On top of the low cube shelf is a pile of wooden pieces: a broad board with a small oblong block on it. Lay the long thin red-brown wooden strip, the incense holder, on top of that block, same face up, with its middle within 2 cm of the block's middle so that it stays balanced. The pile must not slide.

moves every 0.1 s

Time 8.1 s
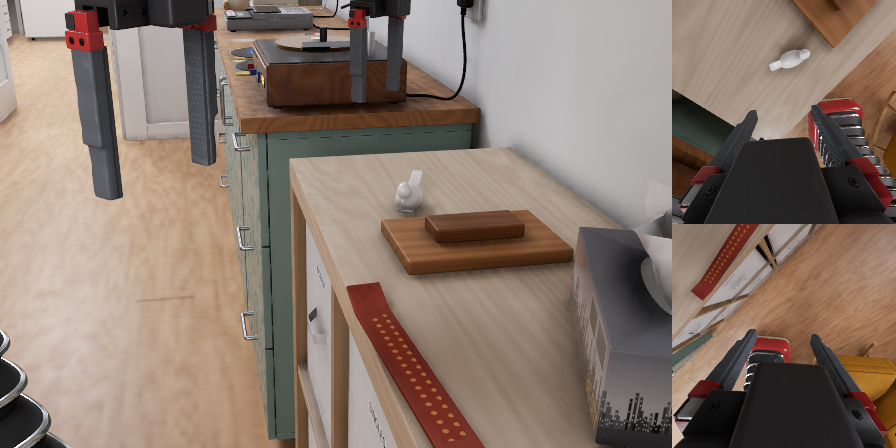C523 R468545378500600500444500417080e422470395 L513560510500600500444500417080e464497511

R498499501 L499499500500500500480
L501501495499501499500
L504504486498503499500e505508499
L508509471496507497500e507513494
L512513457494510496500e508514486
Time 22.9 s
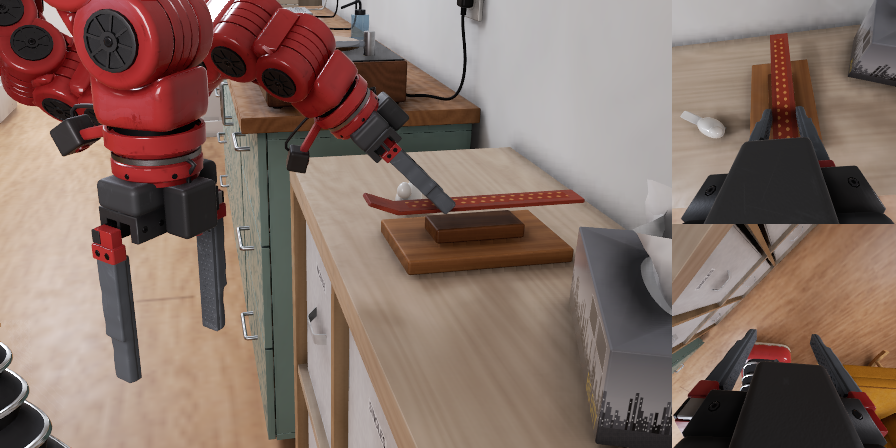C523 R468581378500600500444500417080e422505396 L531580459570571513518500402035e450548483

hold
hold
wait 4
L500499501
L500501501
L500502502
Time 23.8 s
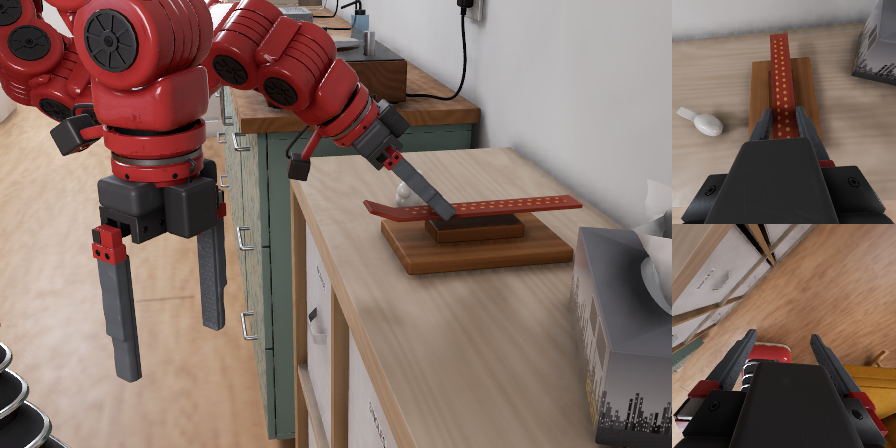C523 R468581378500600500444500417080e422505396 L531582460569571514521500402035e449549481

L501503502
L501504502
L501504502
L500504502
hold
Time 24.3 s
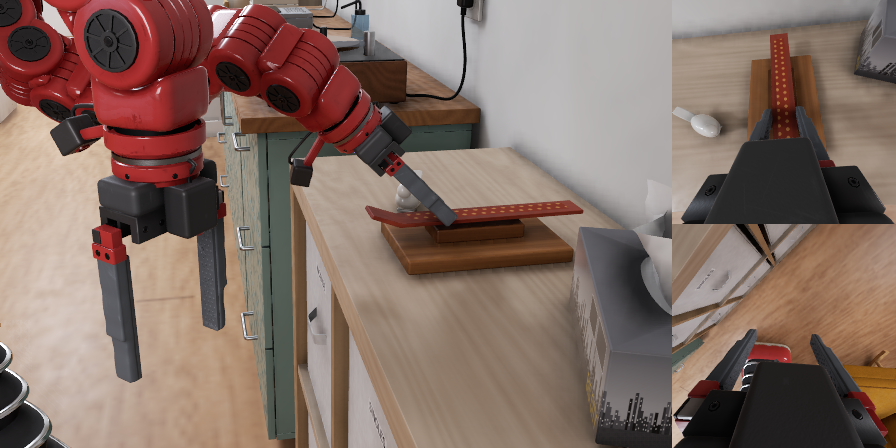C523 R468581378500600500444500417080e422505396 L532584460569571514521500402035e449550482

L499502501
L499502501
L499502501
L499502501
L499502501500499500500
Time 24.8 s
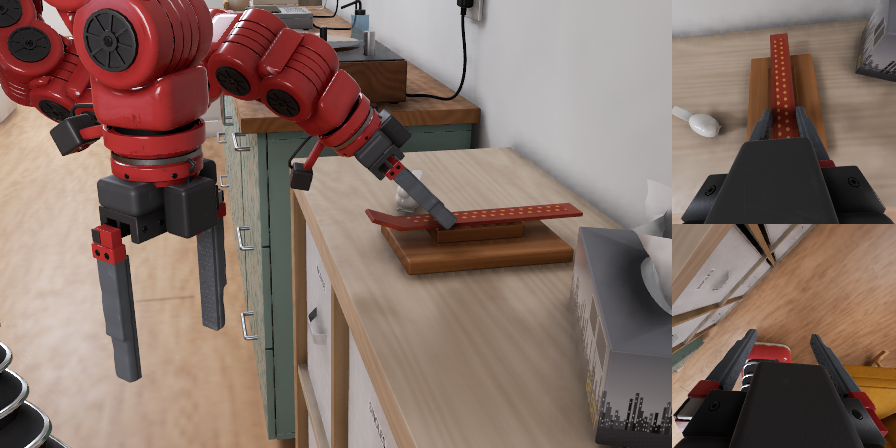C523 R468581378500600500444500417080e422505396 L532585460569571514521500402035e449551482

L499499501500500500500
hold
hold
hold
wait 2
L500499501500499500522
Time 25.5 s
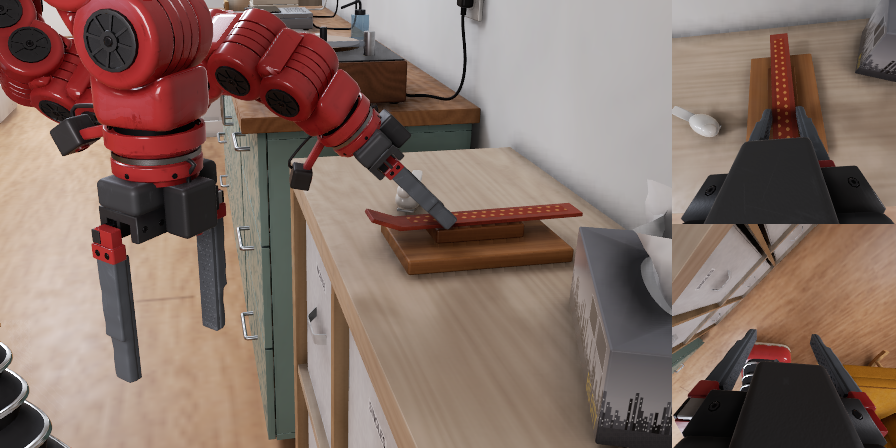C523 R468581378500600500444500417080e422505396 L532585460569571514521500402035e449551482

hold
hold
hold
L499498500
hold
L499495500
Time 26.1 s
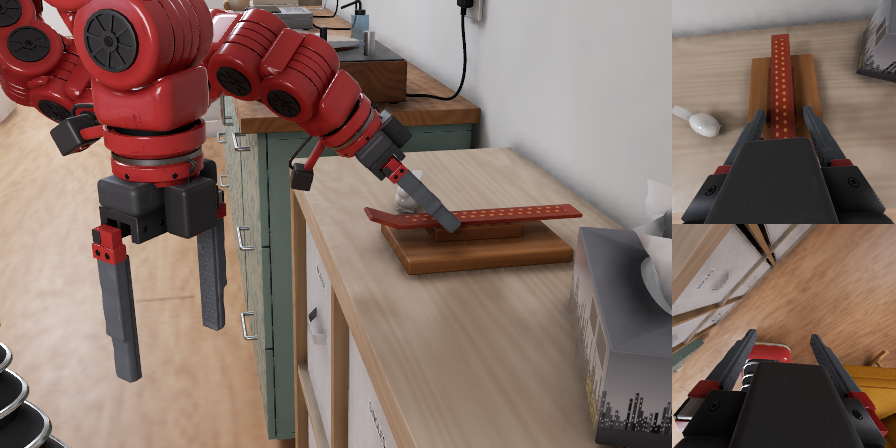C523 R468581378500600500444500417080e422505396 L532585460569571515521500402057e449551482

L499490500
L499479501
L499466501
L500457501
L500455500
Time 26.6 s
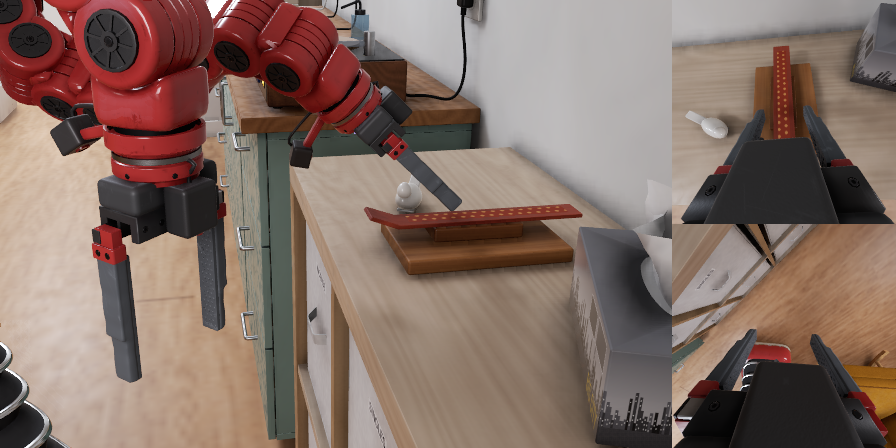C523 R468581378500600500444500417080e422505396 L532578460569570515521500402057e450546481

L499462500
L499472500
L499482500
L499489501
L499495501
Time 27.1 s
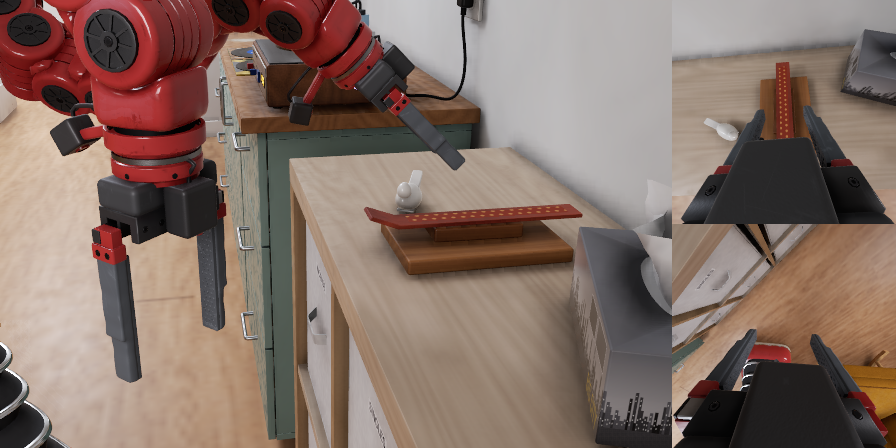C523 R468581378500600500444500417080e422505396 L532566460569571515521500402057e451540479

hold
hold
hold
hold
hold
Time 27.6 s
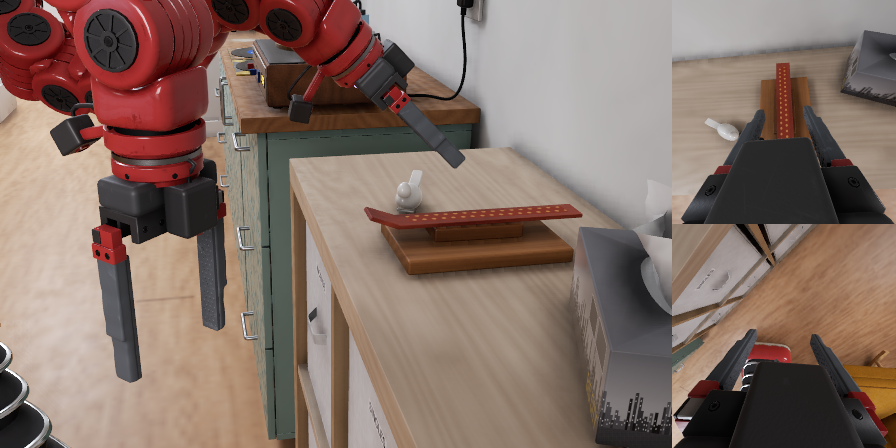C523 R468581378500600500444500417080e422505396 L532565460569571515521500402057e451539479

hold
hold
hold
hold
hold
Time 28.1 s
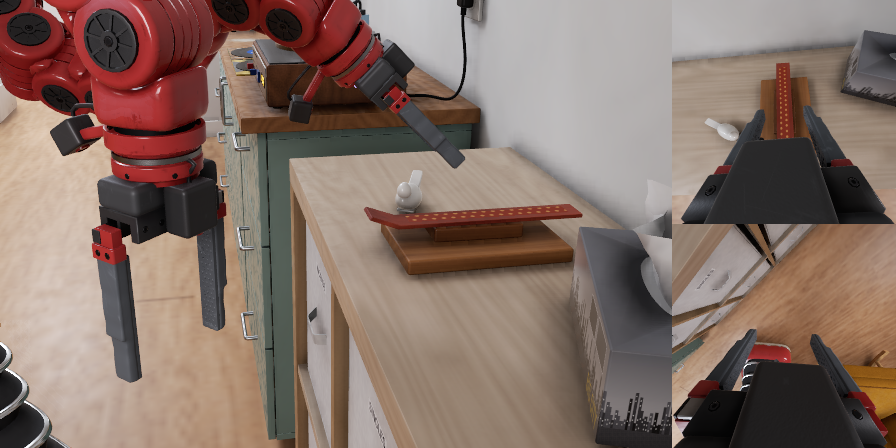C523 R468581378500600500444500417080e422505396 L532565460569571515521500402057e451539479

done
